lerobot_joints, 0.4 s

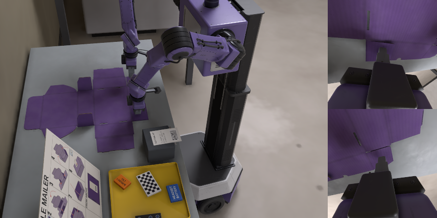R joints 119 29 39 125 -71 -58 112, 370 -136 38, 0 -4 -100, -22 -97 4, 0. L joints 125 18 24 117 -43 -23 46, 402 110 21, -3 -27 -96, -12 -96 27, 0. Torso joints 768. Base. Camera 665 1267 1147, -23 -69 -68, -95 30 2
{"right_j1.pos": 119.3, "right_j2.pos": 28.7, "right_j3.pos": 39.0, "right_j4.pos": 124.9, "right_j5.pos": -71.2, "right_j6.pos": -57.9, "right_j7.pos": 111.6, "right_grip.pos": 0, "left_j1.pos": 124.8, "left_j2.pos": 18.5, "left_j3.pos": 24.3, "left_j4.pos": 117.3, "left_j5.pos": -42.6, "left_j6.pos": -22.9, "left_j7.pos": 45.8, "left_grip.pos": 0, "t1.pos": 767.8, "forward.pos": 0.0, "left.pos": 0.0, "turn_left.pos": 0.0}

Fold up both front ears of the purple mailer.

{"right_j1.pos": 119.0, "right_j2.pos": 34.4, "right_j3.pos": 32.8, "right_j4.pos": 126.2, "right_j5.pos": -77.0, "right_j6.pos": -56.8, "right_j7.pos": 110.9, "right_grip.pos": 0, "left_j1.pos": 124.0, "left_j2.pos": 18.4, "left_j3.pos": 24.3, "left_j4.pos": 116.8, "left_j5.pos": -42.8, "left_j6.pos": -22.6, "left_j7.pos": 45.5, "left_grip.pos": 0, "t1.pos": 767.3, "forward.pos": 0.0, "left.pos": 0.0, "turn_left.pos": 0.0}
